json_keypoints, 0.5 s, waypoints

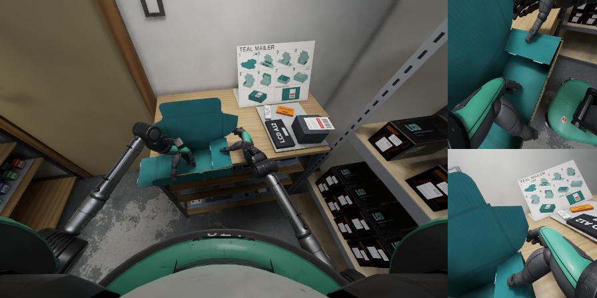R 497 -17 905, 42 75 -51, 90 -40 15, 95, tips 16 -6 124, 21 107 124, 4 102 125, -12 102 122, -28 102 104. L 371 156 865, -47 -2 -88, -79 46 41, 96, tips 15 9 123, 21 -105 124, 4 -106 125, -13 -107 122, -28 -104 102. Base. Head 0 53. Camera 84 0 1409, 59 0 -81, 0 -100 0
{"right": {"points": [447.0, -107.4, 966.1, 444.8, 5.8, 896.3, 549.1, -40.3, 913.2], "thumb": [15.7, -5.9, 124.0], "index": [21.2, 106.7, 123.7], "middle": [3.9, 101.8, 125.4], "ring": [-12.4, 102.3, 121.5], "little": [-28.1, 101.5, 103.8]}, "left": {"points": [427.0, 158.1, 970.9, 325.2, 182.6, 888.4, 416.5, 128.7, 841.3], "thumb": [15.5, 8.5, 123.1], "index": [20.6, -105.1, 124.4], "middle": [3.8, -106.3, 124.9], "ring": [-12.5, -106.7, 122.4], "little": [-28.3, -104.5, 102.2]}, "base": [0.0, 0.0, 0.000], "head": [-0.001, 0.918]}

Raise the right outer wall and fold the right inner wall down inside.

{"right": {"points": [439.3, -106.1, 965.6, 443.8, 2.7, 893.4, 534.4, -46.9, 898.4], "thumb": [14.8, -1.9, 124.2], "index": [20.7, 99.8, 125.5], "middle": [3.9, 96.8, 125.4], "ring": [-12.4, 97.3, 121.5], "little": [-28.1, 99.5, 104.9]}, "left": {"points": [428.6, 157.7, 963.0, 324.0, 183.0, 884.3, 413.1, 128.3, 834.0], "thumb": [14.4, 7.6, 123.2], "index": [20.6, -106.3, 124.3], "middle": [3.7, -106.5, 124.9], "ring": [-14.6, -114.2, 119.9], "little": [-28.5, -104.1, 102.6]}, "base": [0.1, 0.0, 0.000], "head": [0.001, 0.917]}
